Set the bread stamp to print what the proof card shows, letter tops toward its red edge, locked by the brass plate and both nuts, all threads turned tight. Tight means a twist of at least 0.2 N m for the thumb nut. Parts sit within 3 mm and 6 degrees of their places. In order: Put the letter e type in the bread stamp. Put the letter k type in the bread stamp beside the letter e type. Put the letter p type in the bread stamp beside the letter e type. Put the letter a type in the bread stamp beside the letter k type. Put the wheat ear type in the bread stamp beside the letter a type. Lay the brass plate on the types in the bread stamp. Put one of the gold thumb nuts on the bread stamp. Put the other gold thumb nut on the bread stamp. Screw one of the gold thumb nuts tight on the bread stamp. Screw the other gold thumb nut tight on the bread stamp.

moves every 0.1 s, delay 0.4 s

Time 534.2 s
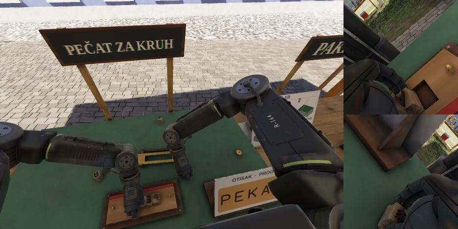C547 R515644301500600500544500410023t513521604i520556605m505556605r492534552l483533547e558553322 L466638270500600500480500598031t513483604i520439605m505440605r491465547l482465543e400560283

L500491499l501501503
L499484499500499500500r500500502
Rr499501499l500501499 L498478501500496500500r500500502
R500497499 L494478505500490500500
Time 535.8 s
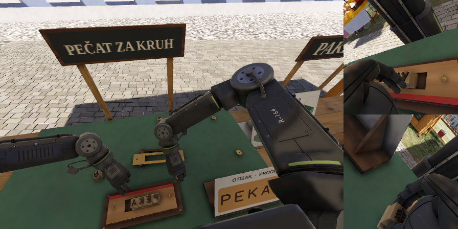C547 R505630295500600500540500408023t513521604i520556605m506556605r491535547l482535543e554545322 L452627283500600499417501556041t513487604i520434605m505435605r492467555l482468550e380553259

R437498462500508501500e449521488 L467493532501458500500
R445508467500507501500e458537488 L469493530501463500500e496498485
R455516473e468547488 L473493528501470500500e496499488
R467519480500504502500e478547489 L478494523501477501500e499498494
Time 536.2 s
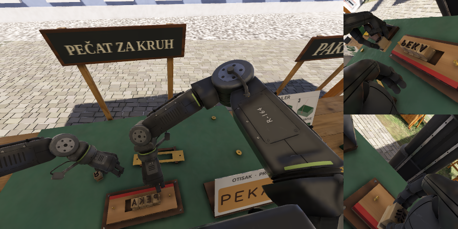C547 R486622284501600500530500405023t513521604i520556605m506556605r491535547l482535543e538543320 L440626294500600499400500503041t513487604i520434605m505435605r492467556l482468550e375552246

R478519486e485541490 L483495518501484501500
R487515491500502501500e493529493 L489496512501490501500
R494509495e495519495
Re498507498 L499498501
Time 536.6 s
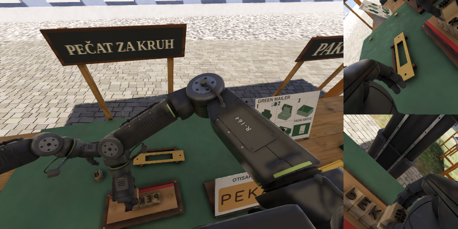C547 R467622273501600500522500403023t513521604i520556605m506556605r491535547l482535543e523552317 L430624305501600499408501460041t513487604i520434605m505435605r492467556l482468550e374551239

hold
hold
hold
hold
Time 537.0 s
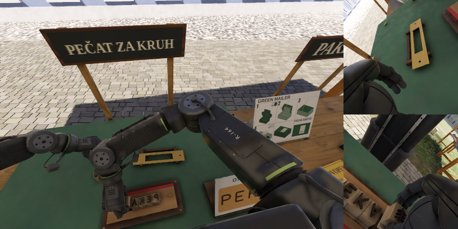C547 R460628269501600500520500402023t513521604i520556605m506556605r491535547l482535543e519563314 L424623310500600500415500447041t513487604i520434605m505435605r492467556l482468550e373550238

hold
L502499499
R502499500
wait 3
R501505498497501500500
R500510497493501499500e502522496
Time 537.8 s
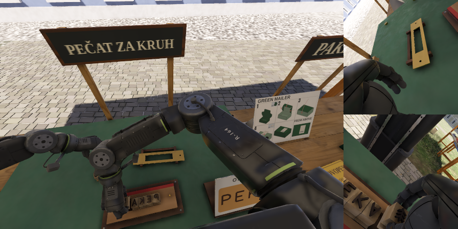C547 R460628269500600500520500402023t513521604i520556605m506556605r491535547l482535543e519563314 L424622310500600500416500446041t513487604i520434605m505435605r492467556l482468550e373550238

R500515498491501499500e503530494
R500516500491500498500e503533492
R502515502493500499500e504525494
R504512502495500499500e504521495
R504509501e504516496
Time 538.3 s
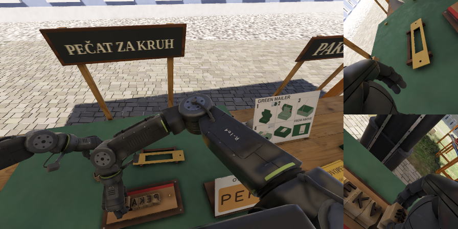C547 R460629269501600497519497402023t513521604i520556605m506556605r491535547l482535543e520565313 L424622310500600500416500447041t513487604i520434605m505435605r492467556l482468550e373550238

R503506501e503513496
R502504500502500501500
R501503500505500501500
R502503498508500502500
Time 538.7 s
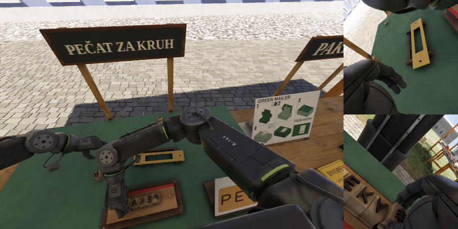C547 R460634269502599488519487403023t513521604i520556605m506556605r491535547l482535543e521574311 L424622310500600500416500447041t513487604i520434605m505435605r492467556l482468550e373550238

R502504497510500502500e498500500
R502504496508500502500e501504499
R501504497505500501500t501513497i500493498m499493498r500501500e501508497
R501503498502501500500t500504499i500498499m500498499
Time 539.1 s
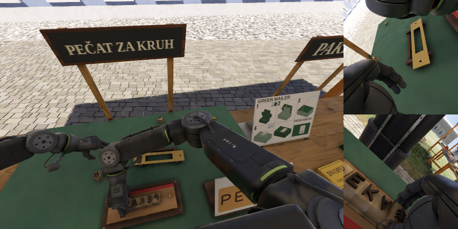C547 R461637270502599489519488402023t513521604i520556605m506556605r491535547l482535543e522578311 L424623310500600500416500447041t513487604i520434605m505435605r492467556l482468550e373550238

R501501499501501500500t500499500i500501500m500501500r500499500
Rt500499500i499502500m500501500r500499500
Rt500498500i500502500m500502500
R501500499500499500500t500498500i500503500m500502500
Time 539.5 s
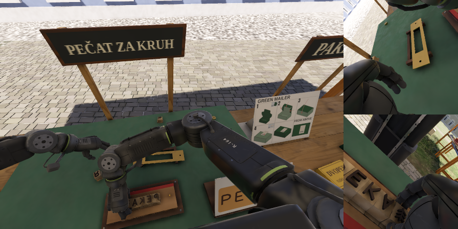C547 R461638269500600498519498402023t513521604i520556605m505556605r491535547l482535543e523578311 L424622310500600500416500447041t513487604i520434605m505435605r492467556l482468550e373550238

Rt500495500i500506500m500506500r500500501l500499501
Rt500495500i500507500m500507500l500500502
Ri500505500r500499505l500499503
Rr500499504l501498503
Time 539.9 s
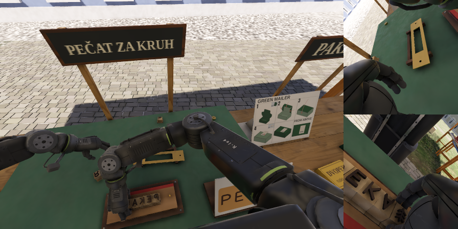C547 R461638269500600499519499402029t513518604i520559605m505559605r492535547l482535543e523579310 L424623310500600500416500447041t513487604i520434605m505435605r492467556l482468550e373550238

Rl501499504
R502496499r500500502l500500503
R502491499r500500502
R502483500500501500500
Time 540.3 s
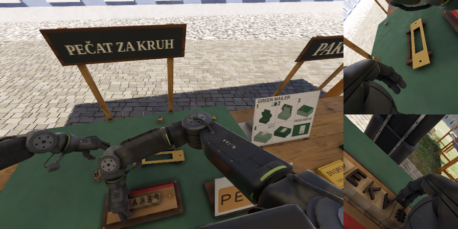C547 R461639269500600498519498402039t513514604i520565605m505565605r492534550l482534545e522579310 L424623310500600500416500447041t513487604i520434605m505435605r492467556l482468550e373550238

R503476502500503500500r500500502l500500501
R508473506500508500500
R515475513500515500500e526479517
R523479520500523500500r500500501l501499501e540474521 L506500499500502500500t500505500i500494500m500494500
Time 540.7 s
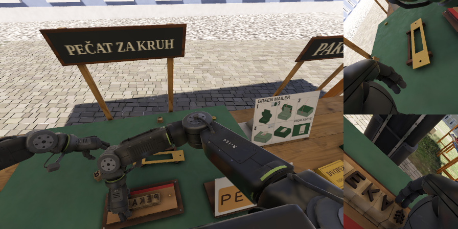C547 R461637269500600498519498402040t513513604i520566605m505566605r492534553l482534549e523578310 L424623310500600500416500447041t513487604i520434605m505435605r492467556l482468550e373550238

R529483525500529500500e553475521 L513500500500505500500t500511500i500489500m500489500
R534486530500535500500 L522502502500511500500t500512500i500488500m500488500
R539489534500539500500 L531503503500518500500
R542491537500542500500 L538503504500527500500m500496500
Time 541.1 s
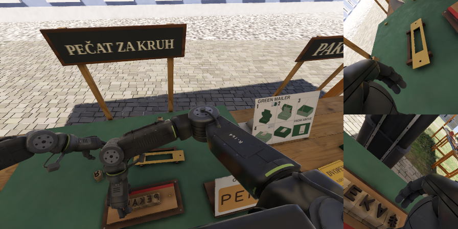C547 R463629272500600499509499400040t513513604i520566605m505566605r492534555l482534549e527574314 L425623310500600500415500447041t513487604i520434605m505435605r492467556l482468550e373550238

R543494539500543500500e579485498 L542504505500536500500
R544496540500544500500e577485491 L544504504500542500500e524506553
R545497541500544499500 L544505504500546500500e528507557
R546498541500543499500 L543504504500548500500e533507557
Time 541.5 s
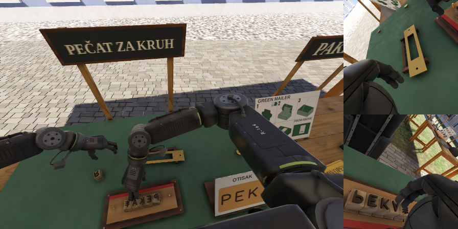C547 R474624282499600499469499405040t513513604i520566605m505566605r492534556l482533550e546567320 L431623311500600500409500459065t513499605i520422605m505422605r492467556l482468550e374550243

R547499542500542499500 L541504504500549500500e539510557
R547500543500542500500 L540503504500550500500e544510555
R548501543500541500500 L540503504500550500500e548511551
R547501543501539500500 L541504504500550500500e553506549
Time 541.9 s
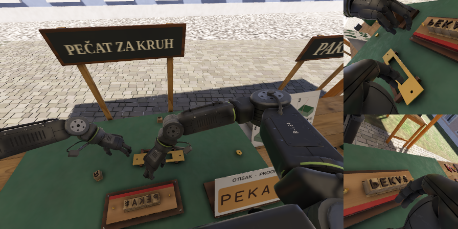C547 R488623296499600500426499432040t513513604i520566605m505566605r492534556l482533550e572562318 L445625312500600500400500505066t513500604i520422605m505422605r492467556l482468550e380552259

R546500542501536499500 L542504504500549500500e562495549
R542499539501530499500 L542505504500547500500e570484547
R537498534500524499500 L542503504501544500500e570483539
R530498527500518500500 L540504504501538500500e566491530
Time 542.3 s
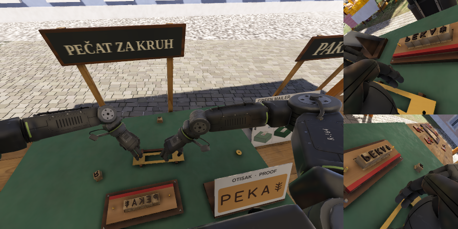C547 R503623311499600499403499474040t513513604i520566605m505566605r492534556l482533550e593559309 L458627314500600499419500559066t513500604i520422605m505422605r492467556l482468550e393556277

R523498520500512500500 L537504503501531500500e559497522
R515498513501507499500 L531503503501523500500e550495515
R507498507501503499500 L524502502501516500500e540495511
L516501501501509500500e529496507
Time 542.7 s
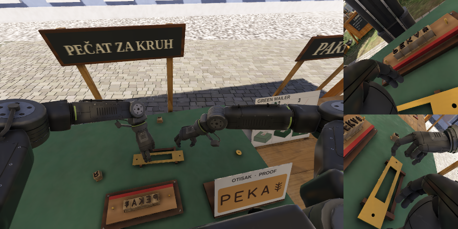C547 R517623324500600500400500508040t513513604i520566605m505566605r492534556l482533550e605557299 L472628316500600499461500592066t513500604i520422605m505422605r492467556l482468550e414553293

Le515499503
L503500499
hold
L499499499500500500500
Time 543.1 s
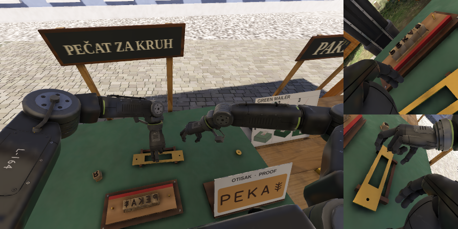C547 R522622329500600500401500517040t513513604i520566605m505566605r492534556l482533550e608556296 L482629317500600500487500599066t513500604i520422605m505422605r492467556l482468550e431551299

hold
hold
hold
hold
R498500498 L498500498
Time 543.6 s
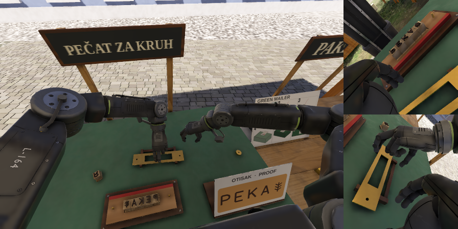C547 R522623329500600500401500517040t513513604i520566605m505566605r492534556l482533550e608556296 L484630317500600500489500599066t513500604i520422605m505422605r492467556l482468550e435550300

R497500498 L497500498
hold
R498499498
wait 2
L500509499500501500500t500499500i500501500m500501500
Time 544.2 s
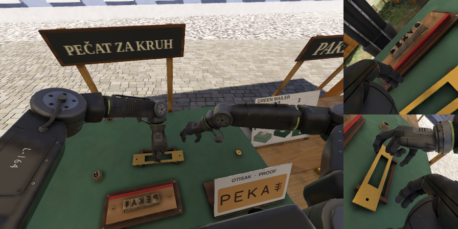C547 R521623329500600500401500517040t513513604i520566605m505566605r492534556l482533550e608556296 L483630317500600500489500599066t513500604i520422605m505422605r492467556l482468550e435550300

L500519500
L499529500500501499500e509522501
L499533500500501499500e511521500
L499528499e510518500
L500520499
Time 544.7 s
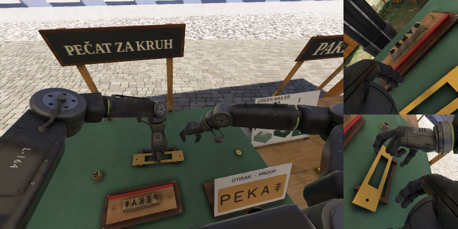C547 R521623328500600500401500517040t513513604i520566605m505566605r492534556l482533550e608556296 L483630317499600500489500599066t513500604i520422605m505422605r492467556l482468550e435551300

L499513498
L499510498
L499507498
Lt500497500i500503500m500503500
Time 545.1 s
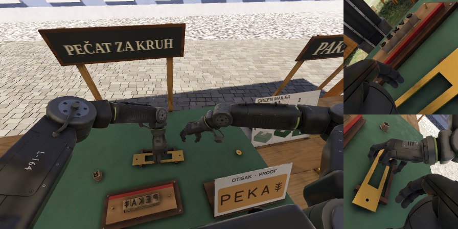C547 R521622328500600500401500517040t513513604i520566605m505566605r492534556l482533550e608556296 L483640318500600499490501600065t513499604i520422605m505422605r492467556l482468550e438557300

L500501499500501500500t500495500i500505500m500505500
Lt500495500m500505500
Lt500495500i500505500m500505500
L499500499t500495500i500505500m500505500
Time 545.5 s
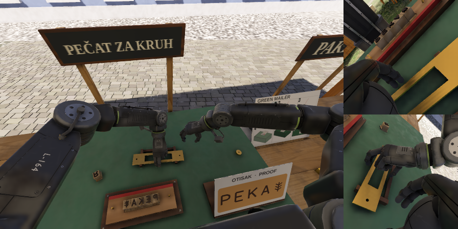C547 R521622328500600500401500517040t513513604i520566605m505566605r492534556l482533550e608556296 L483644318500600500490500600065t513499604i520422605m505422605r492467556l482468550e439560300

Lt500495500i500505500m500505500
Lt500499500i500501500m500501500
Lt500494500i500502500m500502499r500499499
L499499499501499500500t500489500i500504500m500504499r500500497l500500498
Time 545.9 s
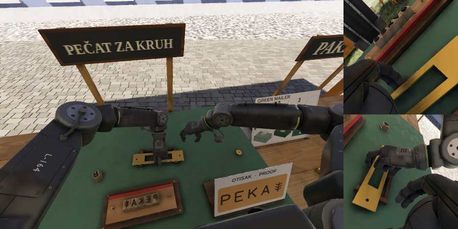C547 R521622328500600500401500517040t513513604i520566605m505566605r492534556l482533550e608556296 L483645318500600499491501600053t513494604i520428605m505428605r492467556l482468550e439560300

Lm500505499l501500498
Lt501489499i499506499m500506499
L499499498500500500500i499506500r500500498l501499498
Lr500500498
Lr500500498l500500498
Lr500500498l500500498
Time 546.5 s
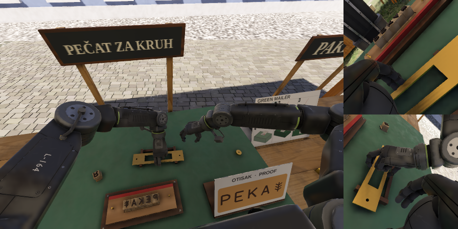C547 R521622328500600500401500517040t513513604i520566605m505566605r492534556l482533550e608556296 L483645318500600500491500600050t512492605i520429605m505429605r492467553l482468548e439560300

L499497499
L499493499r500500498l500500498
L498487498
L497482496
L492479491500499500500r500499499l500499499
L485480484
L477482476500498500500e469478495
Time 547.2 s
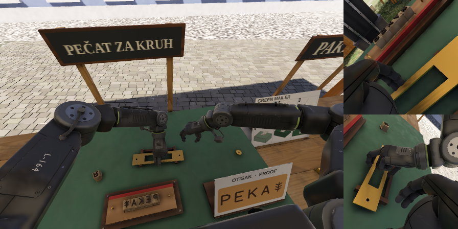C547 R521622328500600500401500517040t513513604i520566605m505566605r492534556l482533550e608556296 L483644318500600500491500600050t513492604i520430606m505430605r492467550l482467545e439560300

Re499500501 L471484470500498500500e465477492
L466485464499497500500r500499499l500499499e459477488
L462486460499497500500e455479484
L459486456499497500500e453480480
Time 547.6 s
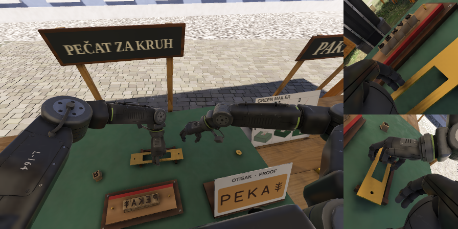C547 R521622328500600500401500517040t513513604i520566605m505566605r492534556l482533550e608556296 L481638315500600500490500599050t513492604i520430606m505430605r492466548l482466543e434555299

L456485454499497500500e453479476
L456485453499497500500r499499499e453479472
L455484452499497500500e454480468
L457484454e452486463
